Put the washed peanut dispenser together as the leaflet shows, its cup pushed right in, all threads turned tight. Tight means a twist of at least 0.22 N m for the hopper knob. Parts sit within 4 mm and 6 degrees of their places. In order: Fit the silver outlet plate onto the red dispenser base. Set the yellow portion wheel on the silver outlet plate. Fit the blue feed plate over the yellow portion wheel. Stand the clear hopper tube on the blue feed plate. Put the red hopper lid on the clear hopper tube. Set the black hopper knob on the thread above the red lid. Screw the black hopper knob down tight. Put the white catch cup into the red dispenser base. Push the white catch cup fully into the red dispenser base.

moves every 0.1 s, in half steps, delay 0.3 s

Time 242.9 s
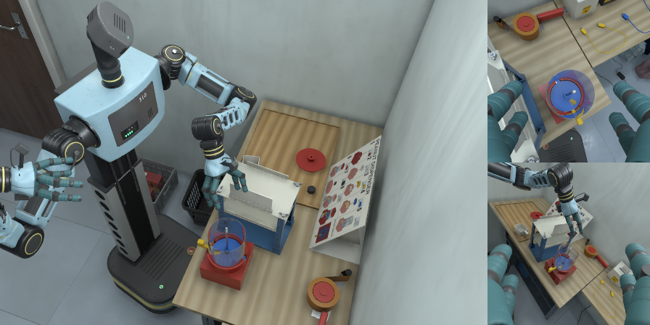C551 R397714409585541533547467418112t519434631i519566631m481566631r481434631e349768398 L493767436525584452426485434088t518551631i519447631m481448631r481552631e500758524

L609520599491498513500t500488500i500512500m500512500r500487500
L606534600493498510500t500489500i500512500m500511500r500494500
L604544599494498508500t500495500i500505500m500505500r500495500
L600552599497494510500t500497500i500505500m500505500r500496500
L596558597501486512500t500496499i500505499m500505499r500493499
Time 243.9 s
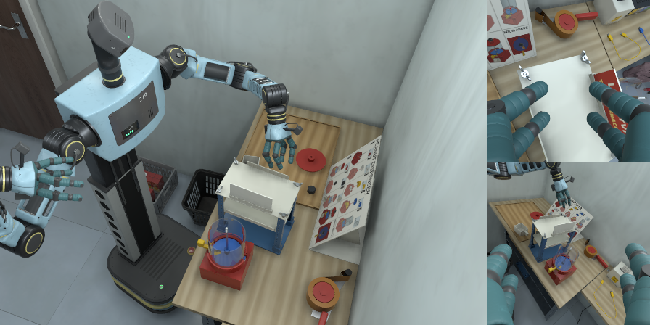C551 R397714409585541533547467418112t519434631i519566631m481566631r481434631e349768398 L536776473513583446436465432041t519528631i519471631m481471631r481528631e503764565

L579580595512476499500
L575582595513476497500
L572584596513476496500
L568586596515476492500
L565588596514476489500
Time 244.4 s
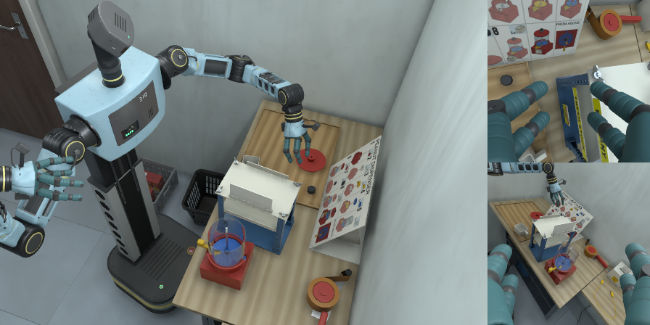C551 R397714409585541533547467418112t519434631i519566631m481566631r481434631e349768398 L554792493519587454449469420042t519529631i519471631m481471631r481529631e499764576

L561590596515476488500
L558592597514476485500
L553594597515476483500
L548596599514476482500
L541598600515476480500
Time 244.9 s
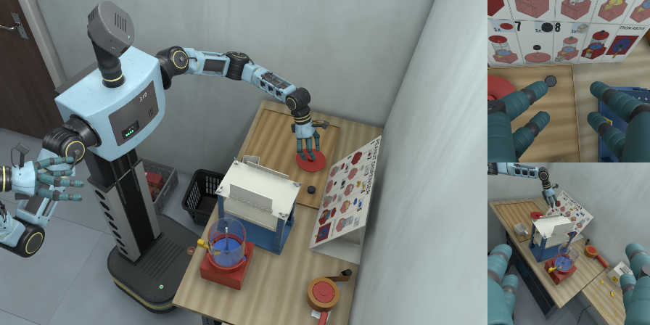C551 R397714409585541533547467418112t519434631i519566631m481566631r481434631e349768398 L568810512530589466461479410042t519529631i519471631m481471631r481529631e495765582

L534598601515476479500e483512516
L523598600515476476500
L511594596512478477500
L499584585508480480500
L490568571505484487500
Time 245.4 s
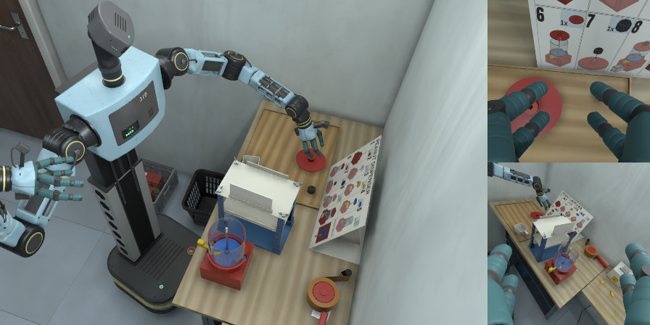C551 R397714409585541533547467418112t519434631i519566631m481566631r481434631e349768398 L578830533546587482476493403042t519529631i519471631m481471631r481529631e492768586

L490542546
L493520523502494496500
hold
hold
hold
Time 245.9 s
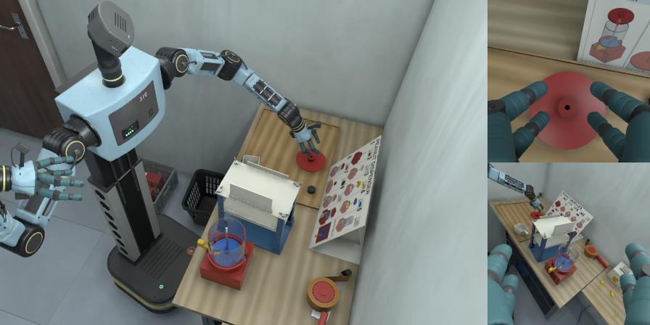C551 R397714409585541533547467418112t519434631i519566631m481566631r481434631e349768398 L579845549556582492487499401042t519529631i519471631m481471631r481529631e487771590

hold
hold
hold
L498500499
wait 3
L503522499
L507544499
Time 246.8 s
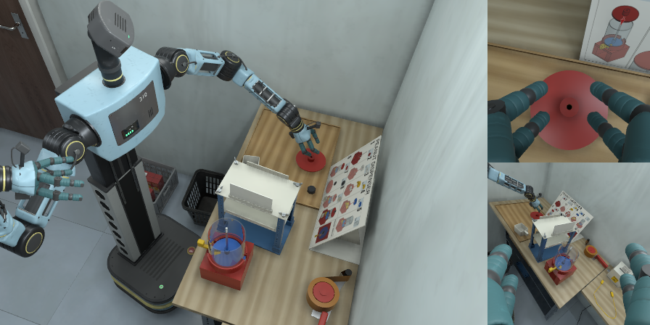C551 R397714409585541533547467418112t519434631i519566631m481566631r481434631e349768398 L579846549557582493488500401042t519529631i519471631m481471631r481529631e487771589

L511560497
L513562497
L510552498
L507538499
hold
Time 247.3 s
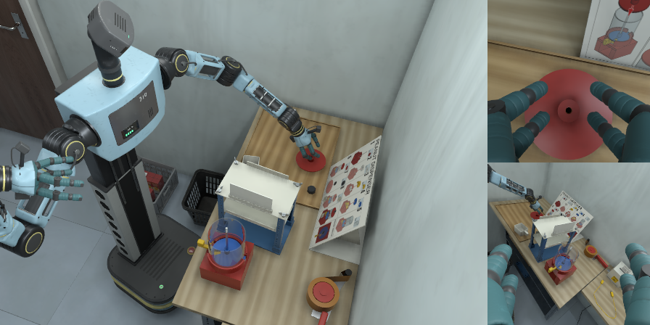C551 R397714409585541533547467418112t519434631i519566631m481566631r481434631e349768398 L580853548557582493488500401042t519529631i519471631m481471631r481529631e487775586

L502508501
hold
Lt500495500i500505500m500505500r500495500
hold
Lt500494500i500505500m500505500
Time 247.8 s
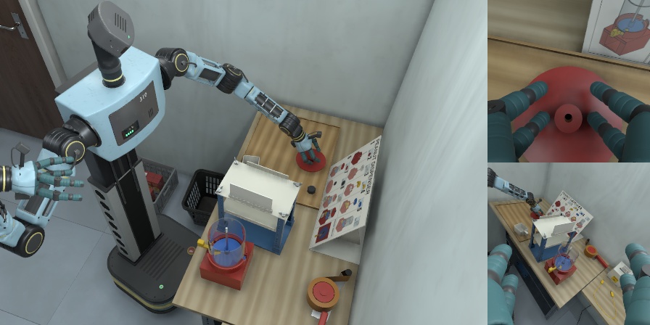C551 R397714409585541533547467418112t519434631i519566631m481566631r481434631e349768398 L582859548557582493488500401042t519529631i519471631m481471631r481529631e488779579

Lt500494500i500505500m500505500r500495500
Lt500494500i500505500m500505500r500496500
Lt500494500i500505500m500505500r500496500
Lt500494500i500505500m500505500r500496500
Lt500494500i500505500m500499500r500501500
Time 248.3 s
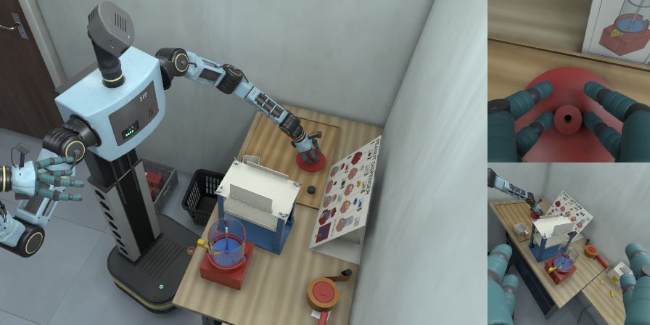C551 R397714409585541533547467418112t519434631i519566631m481566631r481434631e349768398 L582859548557582493488500401028t519522631i519477631m481477631r481523631e488779579

Lt500494500i500505500m500499500r500501500
L497500501t500494500i500505500
Lt500494500i500505500
Lt500494500i500505500
Lt500494500i500505500
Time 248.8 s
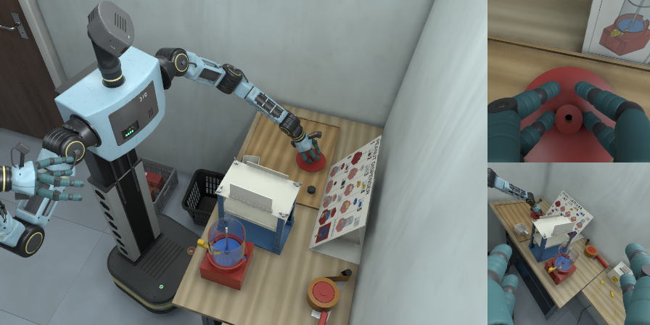C551 R397714409585541533547467418112t519434631i519566631m481566631r481434631e349768398 L582859548557582493488500401012t518513631i519484631m481478631r481522631e488779579

Li500505500
Li500505500
Li500505500
Lt500498499i500503499m500504499r500497499
Lt500496497i500505497m500507498r500494498
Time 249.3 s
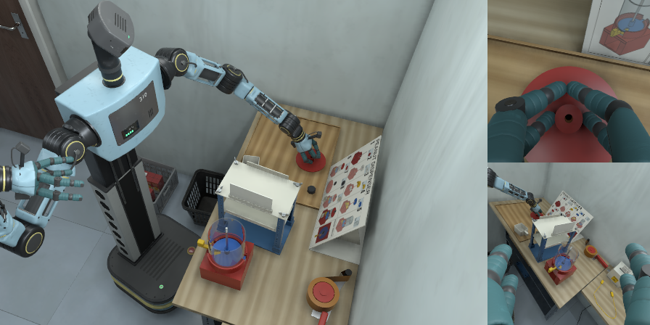C551 R397714409585541533547467418112t519434631i519566631m481566631r481434631e349768398 L582859548557582493488500401000t518505632i519491631m481478631r481522631e488779579

L499496502t500499499i500504499m500506500r500495500
L499484502t500497498i500505498m500503499r500497499
L499470502t500496499i500507498m500505499r500496499
L497460501
L497456501
L497466501
L497480501
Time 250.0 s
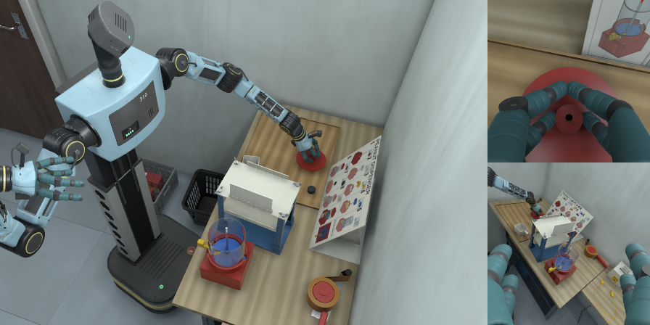C551 R397714409585541533547467418112t519434631i519566631m481566631r481434631e349768398 L582857548557582493488500401000t518505631i519492631m481480631r481521631e488778580

hold
Lt500496498i500506497
Li500505497
hold
L501484494t500497498
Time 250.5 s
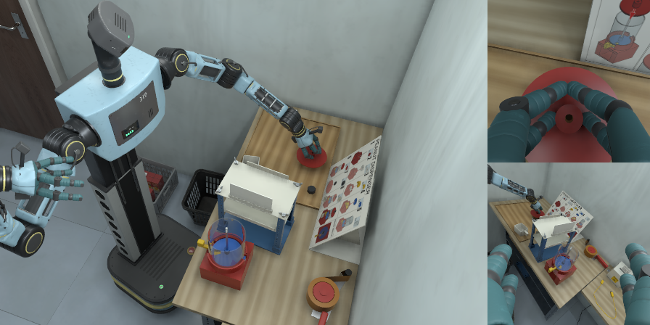C551 R397714409585541533547467418112t519434631i519566631m481566631r481434631e349768398 L582852548557582493488500401000t518505631i519492632m481480631r481521631e488776584

L508460484
L512430468e516476504
L510402451501500498500i500505498
L501386437
L487380428501500498500
L476380425502500496500t500498499
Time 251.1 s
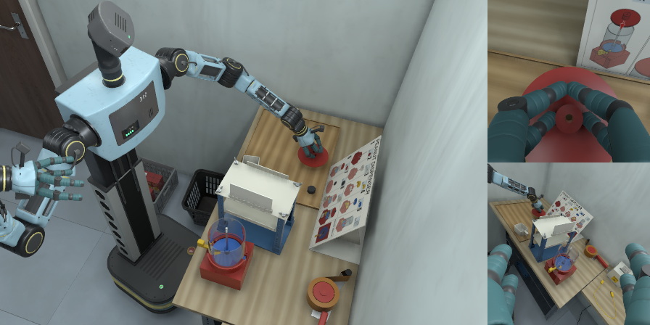C551 R397714409585541533547467418112t519434631i519566631m481566631r481434631e349768398 L583847546557582493488500401000t518505631i519492631m481480631r481521631e489774584

L466384422i500504498
L458388420502506496500
L450390418501512498500e516480495
L444396417503518499500e517478493
L437400416503522499500
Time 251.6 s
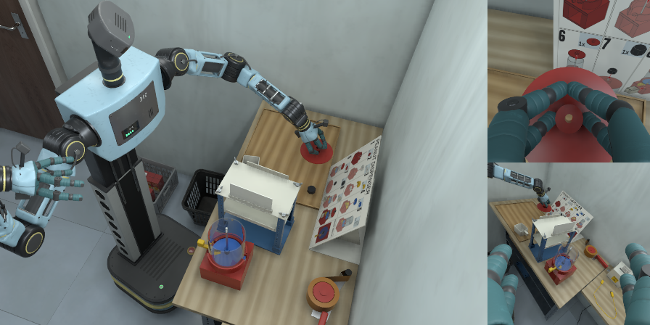C551 R397714409585541533547467418112t519434631i519566631m481566631r481434631e349768398 L581823531558581494488501401000t518505631i519492631m481480631r481521631e492769585

L433404416503524499500
L427406415503526499500
L422410415500526500500
L420414414500526500500
L418418415502524501500t500498499
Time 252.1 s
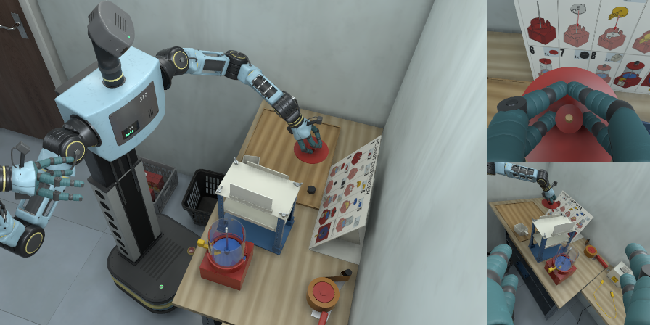C551 R397714409585541533547467418112t519434631i519566631m481566631r481434631e349768398 L570802514559580489477504403000t518505631i519492631m481480631r481521631e495765584

L414422413502524501500
L410424413502524501500e526498437
L408428412500526500500e526494432
L405430413500526500500
L404434415499526502500i500503498
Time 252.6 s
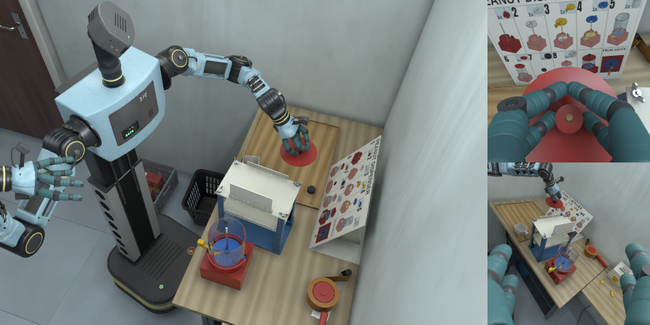C551 R397714409585541533547467418112t519434631i519566631m481566631r481434631e349768398 L554785496556580480460505408000t518505631i519492631m481480631r481521631e499766576

L402438416501524503500t500498499
L400444415501524503500
L397448416499524502500
L395454415499524502500e510472411
L393460416499524502500e509462417
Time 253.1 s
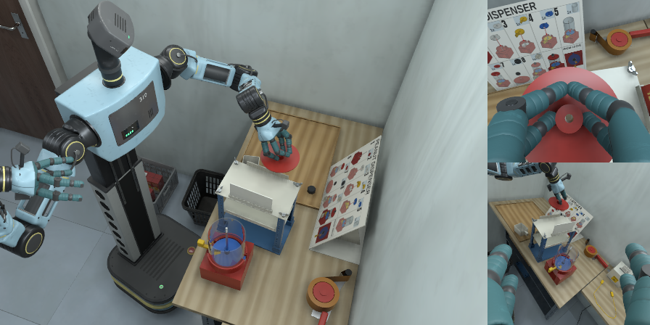C551 R397714409585541533547467418112t519434631i519566631m481566631r481434631e349768398 L534771478552581471445505417000t518505631i519492630m481480631r481521631e503765560

L389466418499524502500e502466413
L386476419499524502500e494474411
L386486421498524504500
L385502423498522504500
L384520424
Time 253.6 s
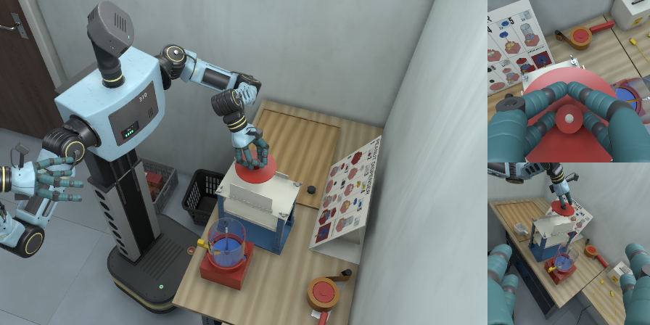C551 R397714409585541533547467418112t519434631i519566631m481566631r481434631e349768398 L513762460545581463432505427000t518505630i519492630m481480631r481521631e505760541

L388542433498508504500
L396564444496504503500
L412588461496502503500e466538467
L430606478496500503500e471552492
L449610494496500503500e473560509
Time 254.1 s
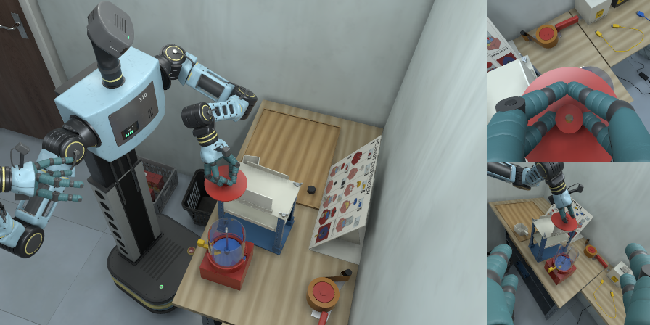C551 R397714409585541533547467418112t519434631i519566631m481566631r481434631e349768398 L489764443539582458423504436000t518505630i519492630m481480631r481521631e500759523

L467600503
L482574509
L492542507
hold
hold
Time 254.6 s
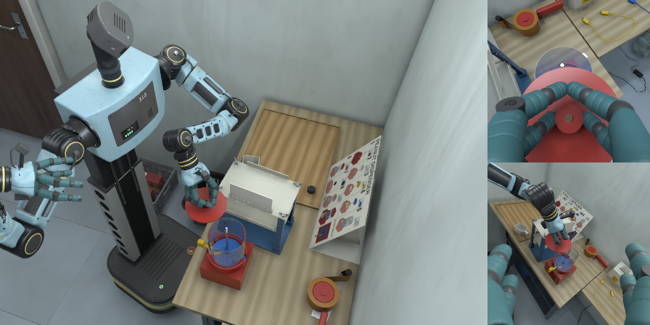C551 R397714409585541533547467418112t519434631i519566631m481566631r481434631e349768398 L475784437538581456423501436000t518505630i519492630m481480631r481521631e493769520

hold
hold
hold
hold
L499498506
L501498507
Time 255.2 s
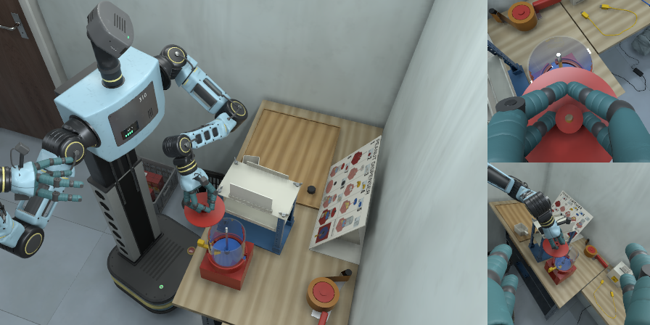C551 R397714409585541533547467418112t519434631i519566631m481566631r481434631e349768398 L474789437537581456423501437000t518505630i519492630m481480631r481521631e493772522

hold
hold
hold
hold
hold
hold
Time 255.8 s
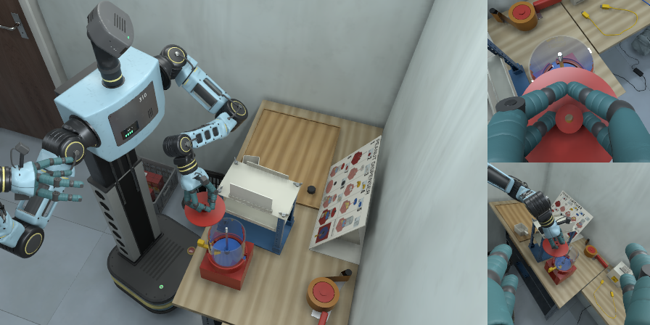C551 R397714409585541533547467418112t519434631i519566631m481566631r481434631e349768398 L475789438537581456423501437000t518505630i519492630m481480631r481521631e493772523

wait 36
L518498487
L539498468
L562498449
L574498439498500499500e505476482
L573498441
L562496449
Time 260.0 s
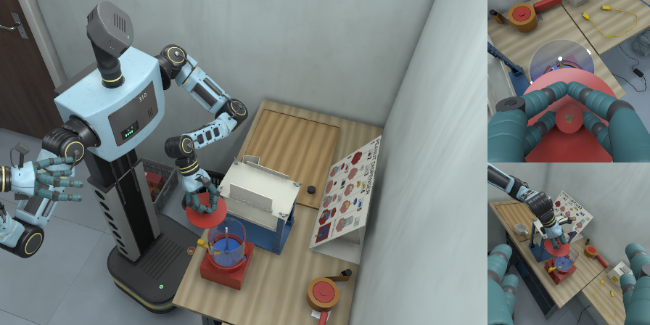C551 R397714409585541533547467418112t519434631i519566631m481566631r481434631e349768398 L477789436538581456423501436000t518505630i519492630m481480631r481521631e493771522

L545496465
L526496480
L513500493
L505504498
L501508503
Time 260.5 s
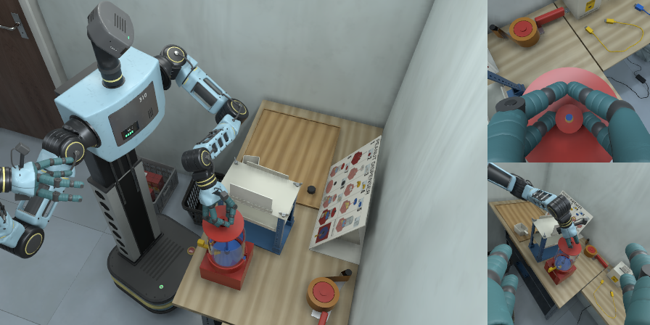C551 R397714409585541533547468418112t519434631i519566631m481566631r481434631e349768398 L490790424538581456423501436000t518505630i519492630m481480631r481521631e493767518

L501512503
L500516504
L500516504
L498516504
L498514504
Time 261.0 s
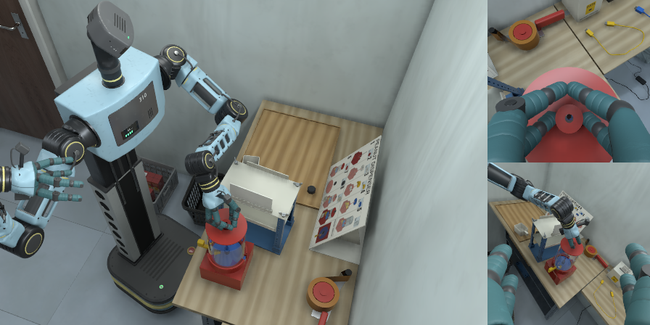C551 R397714409585541533547467418112t519434631i519566631m481566631r481434631e349768398 L492791422538581455423501437000t518505630i519492630m481480631r481521631e493768518

L498510504
hold
hold
hold
hold
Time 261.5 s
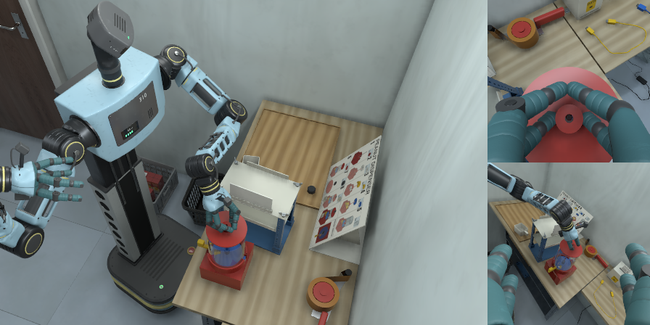C551 R397714409585541533547467418112t519434631i519566631m481566631r481434631e349768398 L492794422538581455423501436000t518505630i519492630m481480631r481521631e492769518

hold
hold
hold
hold
L500510504
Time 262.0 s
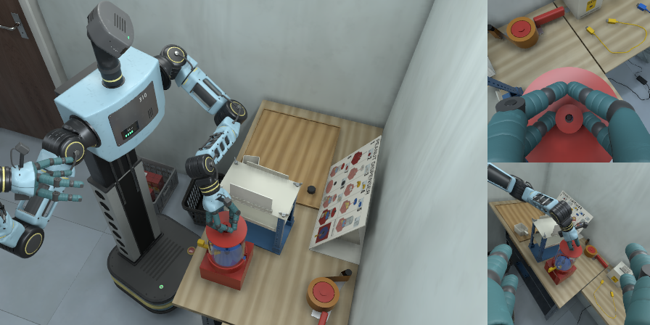C551 R397714409585541533547467418112t519434631i519566631m481566631r481434631e349768398 L492795422538581455423501436000t518505630i519492630m481480631r481521631e492769519

L500524504
L500534504498500499500
L500534504
L500528504t500499499e499506506
L498522504i500503499m500504498
L498514504t500506500i500497500m500501499r500498499
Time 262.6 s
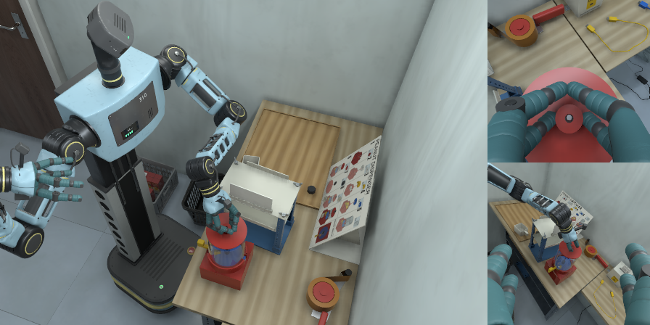C551 R397714409585541533547467418112t519434631i519566631m481566631r481434631e349768398 L492798422538581455423501436000t518505630i519492630m481480631r481521631e492771519

Lt500518502i500485502m500495500r500504500
Lt500525501i500477501m500492500r500507500
Lm500491500r500508500
Lm500494500r500505500
L501498503i500495499
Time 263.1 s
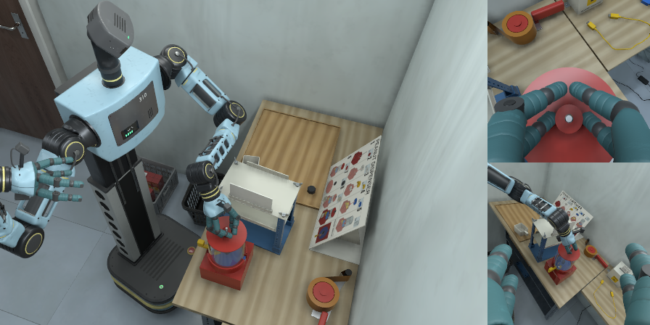C551 R397714409585541533547467418112t519434631i519566631m481566631r481434631e349768398 L492803422538581455423501436006t518511631i519489631m481479631r481522631e491772520

Lt500500499i500499500
Lt500499500
Li500501500
hold
hold
L490480515t500499500i500501500
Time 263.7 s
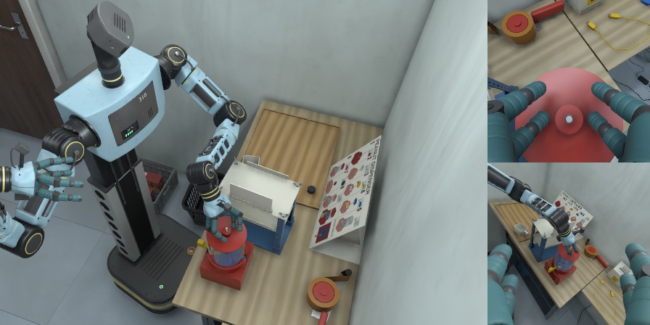C551 R397714409585541533547467418112t519434631i519566631m481566631r481434631e349768398 L492803422538581455423501436044t519530631i519470631m481471631r481529631e491772520

L482458527t500501500i500499500m500499500r500502500
L475430539500498500500
L476410551501496503500t500501500i500499500e518476505
L487392561501492503500m500499500e524468506
L502386571503488504500e527464509
L521388581503488504500e528464519
L539398590503486504500e531466532
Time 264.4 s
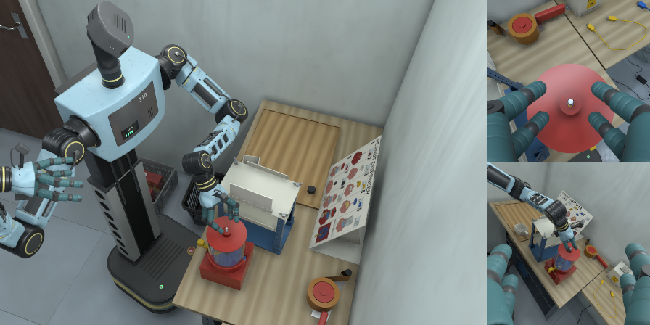C551 R397714409585541533547467418112t519434631i519566631m481566631r481434631e349768398 L489793427538581455423500436045t519531631i519469631m481470631r481530631e493770522

L558416597503486504500
L573434603504486502500
L587458606505486503500
L595478603505486503500
L603496600504484502500e519498598
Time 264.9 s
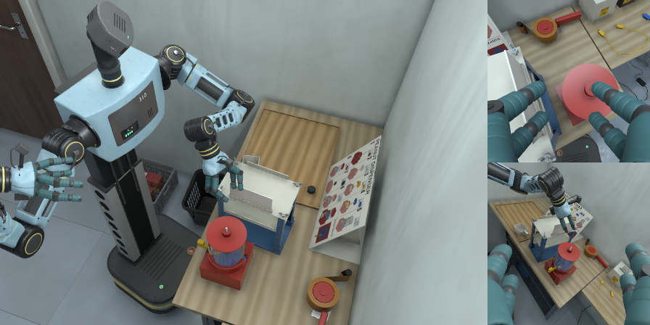C551 R397714409585541533547467418112t519434631i519566631m481566631r481434631e349768398 L494772443540582458429499430045t519531631i519469631m481470631r481530631e500764527

L605512597504484502500e512500603
L607526593502484501500e505502604
L607536589502486501500e496504599
L605546585502486501500e490506594
L604554583502486501500e485504587
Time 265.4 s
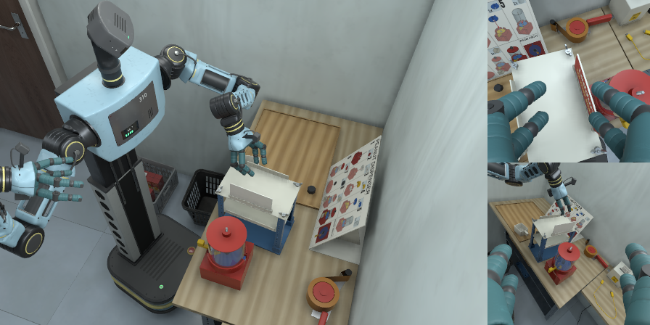C551 R397714409585541533547467418112t519434631i519566631m481566631r481434631e349768398 L514768463542583464436499423045t519531631i519469631m481470631r481530631e504763546

L602564577502486501500e482504579
L601570575502486501500
L598578571502486501500
L595582569500484500500
L590588565501484498500
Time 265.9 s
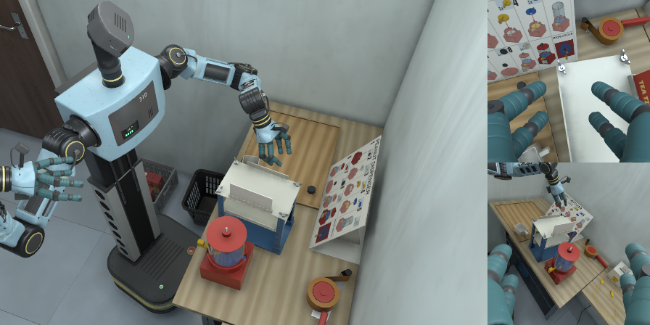C551 R397714409585541533547467418112t519434631i519566631m481566631r481434631e349768398 L536777480544585469444499417045t519531631i519469631m481470631r481530631e502764565

L585594562501486498500
L579602556501486498500
L575608555501486498500
L569614549501486498500e489520499
L562618545501486498500e491524491
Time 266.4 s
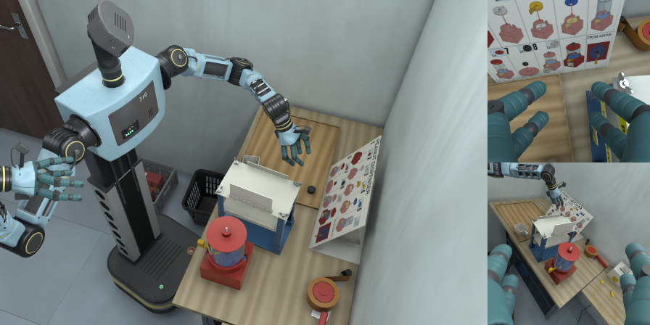C551 R397714409585541533547467418112t519434631i519566631m481566631r481434631e349768398 L555795494546585475453499412045t519531631i519469631m481470631r481530631e499766575

L553624541501486498500e491528482
L545628535501486498500e490536472
L533632528499486497500e489540465
L521630520499486497500e487540460
L509616514499488497500
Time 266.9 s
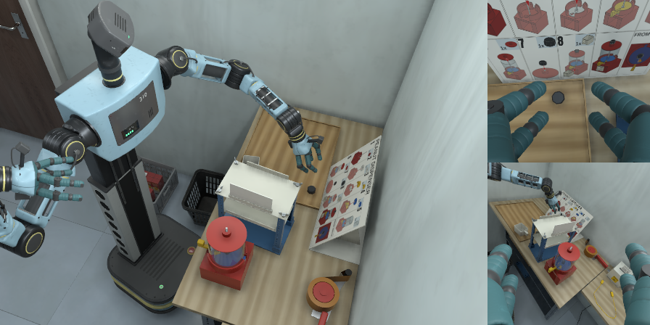C551 R397714409585541533547467418112t519434631i519566631m481566631r481434631e349768398 L570818504548585480462500408045t519531631i519469631m481470631r481530631e496771575

L501596507
L496562503500494500500
hold
hold
hold
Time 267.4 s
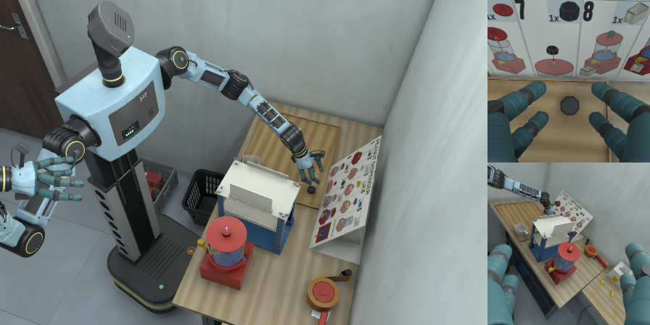C551 R397714409585541533547467418112t519434631i519566631m481566631r481434631e349768398 L576843508551585484470500405045t519531631i519469631m481470631r481530631e494778568

hold
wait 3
L498500499
hold
L498500499
hold
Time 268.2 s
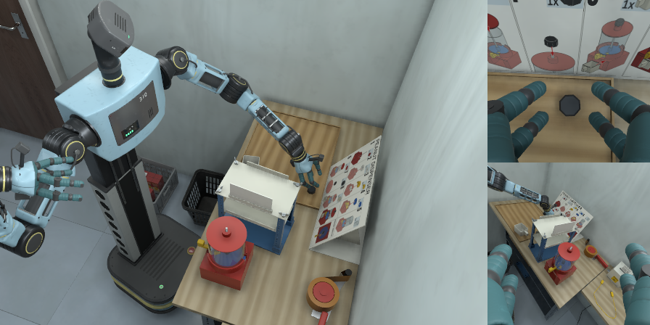C551 R397714409585541533547467418112t519434631i519566631m481566631r481434631e349768398 L575847508551585485472500404045t519531631i519469631m481470631r481530631e493779566

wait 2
L504522500500498500500
L510544498500494500500
L513560497500492500500
L511562497500492500500
L510550498
